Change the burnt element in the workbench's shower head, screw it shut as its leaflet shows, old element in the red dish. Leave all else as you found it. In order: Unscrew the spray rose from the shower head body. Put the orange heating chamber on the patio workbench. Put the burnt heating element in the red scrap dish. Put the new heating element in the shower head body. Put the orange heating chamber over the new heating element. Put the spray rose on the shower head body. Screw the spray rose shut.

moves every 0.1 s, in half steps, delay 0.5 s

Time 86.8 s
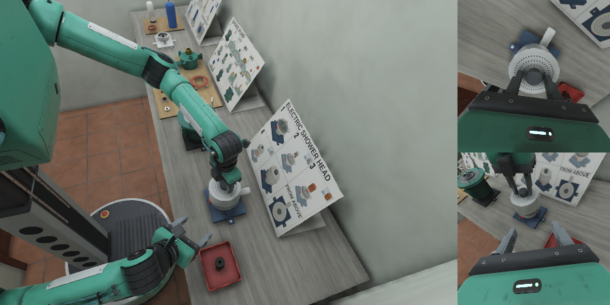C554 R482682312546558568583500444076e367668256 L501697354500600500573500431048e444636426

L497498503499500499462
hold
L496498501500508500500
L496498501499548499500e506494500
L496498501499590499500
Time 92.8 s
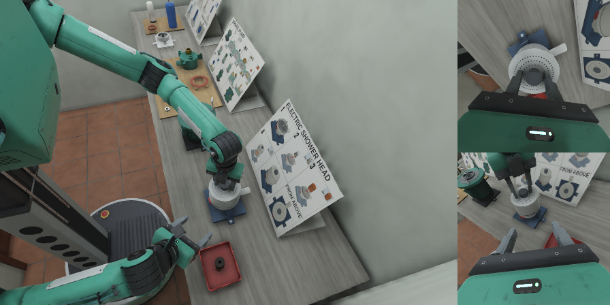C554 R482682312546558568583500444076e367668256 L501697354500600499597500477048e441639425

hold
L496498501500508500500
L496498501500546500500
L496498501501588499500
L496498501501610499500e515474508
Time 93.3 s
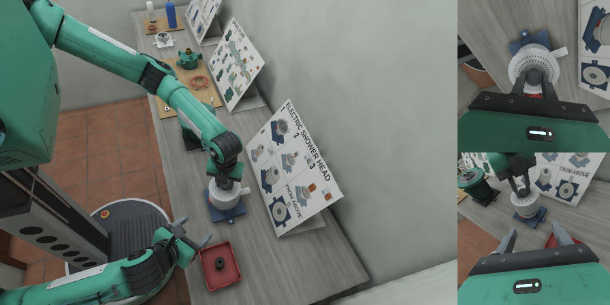C554 R482682312546558568583500444076e367668256 L501697353500600499597500477033e441640425

L496498501500614497500
L499498501499614499500
L499498501499612499500
L497498500499612499500
L497498500499612499500
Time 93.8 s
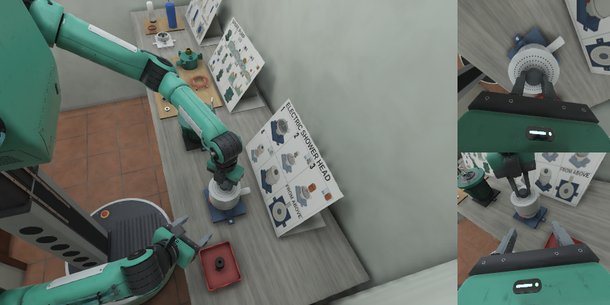C554 R482682312546558568583500444076e367668256 L501697354499600500564500423033e444636426

L497498500497614497500
L497498500497614497500
L497498500497612500500
L497498500497612500500
L497498500497612500500e508486500
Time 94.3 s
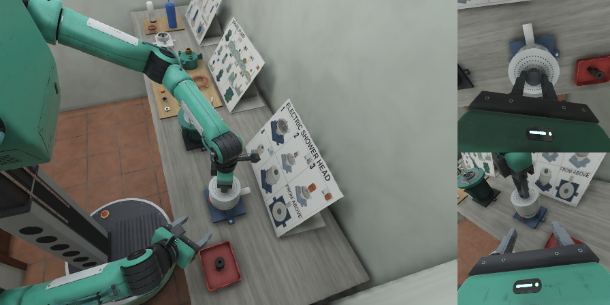C554 R482682312546558568583500444076e367667256 L501698354499600501466500406033e448628428

L497498500499612499500
L497498500499612499500
L497498500499614499500
L497498500499614499500
L497498500499612499500
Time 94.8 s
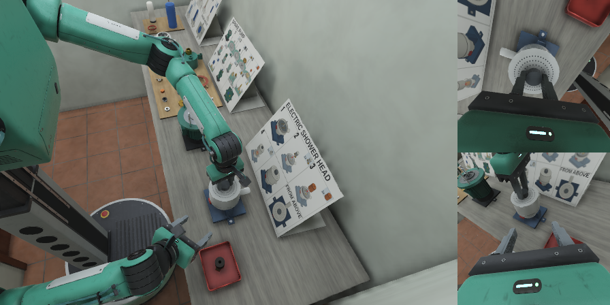C554 R482683312546558568583500444076e367668256 L501698354500600500402500482033e451622429

L497498500499612499500
L497498500499610499500
L497498500499590499500
L497498500497568500500
L497498500497558500500
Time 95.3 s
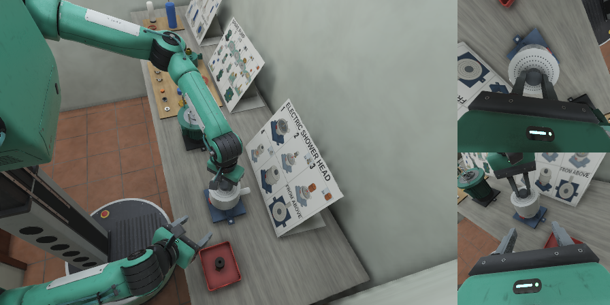C554 R482682312546558568583500444076e367668256 L502698354500600500427499569033e454616429

L497498500497556500500
L497498500497556500500
L497498500497558500500
L497498500497558500500
L497498500497554500500
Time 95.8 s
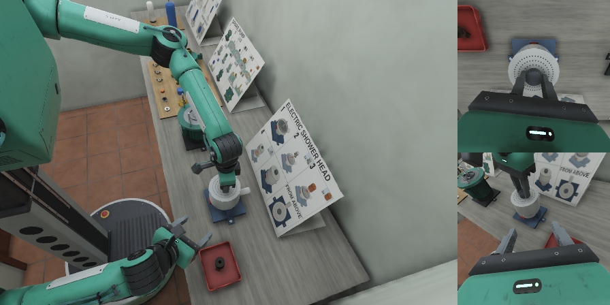C554 R482682312546558568583500444076e367668256 L502698354500600501501499600033e455613428

L499498501499536499500
hold
hold
hold
L499498501500504500532
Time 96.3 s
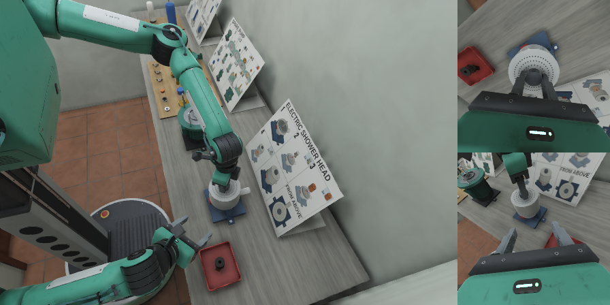C554 R482682312546558568583500444076e367668256 L502698354499600500547500588034e456611428

hold
hold
L497498503499500499500
L497492503
L496480501
L497466500499500499500
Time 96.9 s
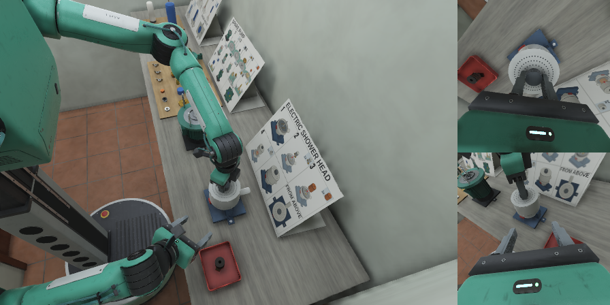C554 R482682312546558568583500444076e367668256 L502698354499600500550500586062e456611428

L499456501497500494500
L499452501495498488500
L499456501490496480500e495484542
L499458501486494472500
L498460504483494470500
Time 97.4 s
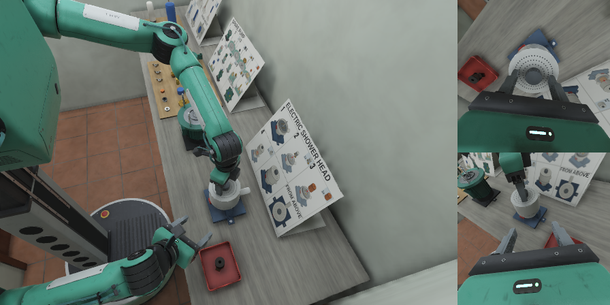C554 R482682312546558568583500444076e367668256 L502695354500600500550500586065e456609430

L497462503483494470500
L494466503483494470500
L491466502483494467500
L490466504483494467500
L487466507482494468500
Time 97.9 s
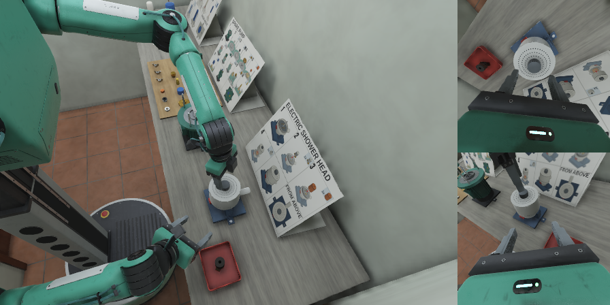C554 R482682312546558568583500444076e367667256 L502684354517598492548499588065e455604441

L486466508482494468500
L483468511483494470500
L480468510484494471500
L481472509488494475500
L484480506492496483500
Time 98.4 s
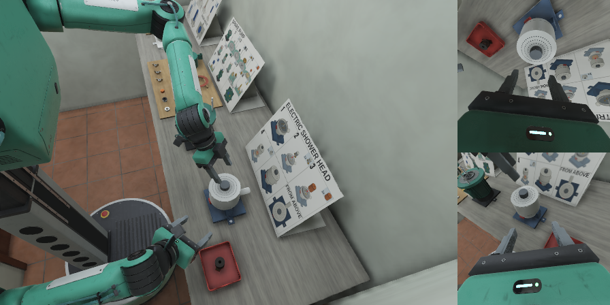C554 R482682312546558568583500444076e367667256 L500675354545586479543500590065e451604454

L488488505495498491500
hold
hold
hold
hold
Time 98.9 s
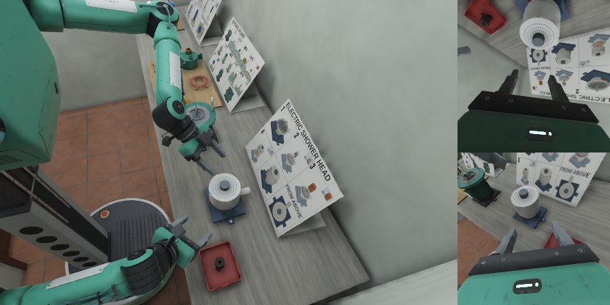C554 R482682312546558568583500444076e367667256 L496667356566569471538502592065e444611462

hold
L497500500
hold
hold
hold
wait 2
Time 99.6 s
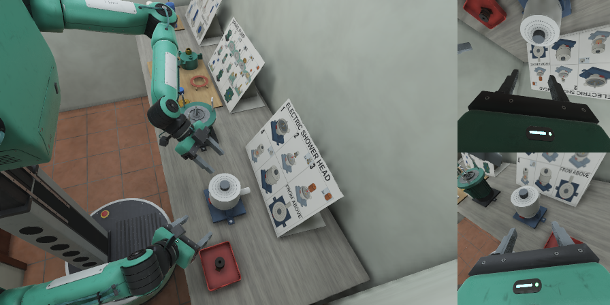C554 R482682312546558568583500444076e367667256 L495667357568567470538503592065e443612463

hold
hold
hold
hold
hold
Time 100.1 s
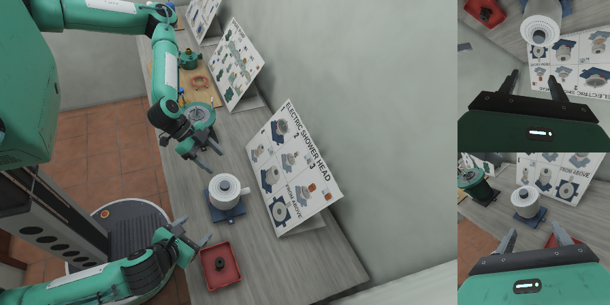C554 R482682312546558568583500444076e367667256 L495667357568567470538503592065e443612463

hold
hold
hold
hold
hold
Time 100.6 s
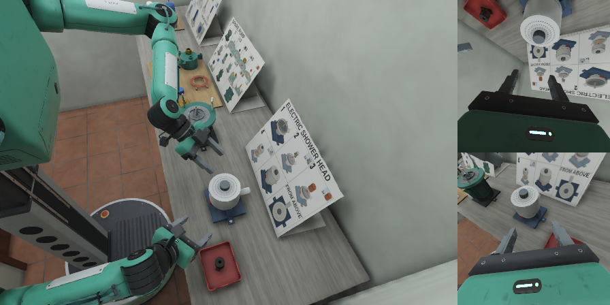C554 R482682312546558568583500444076e367667256 L495667357568567470538503592065e443612463

done
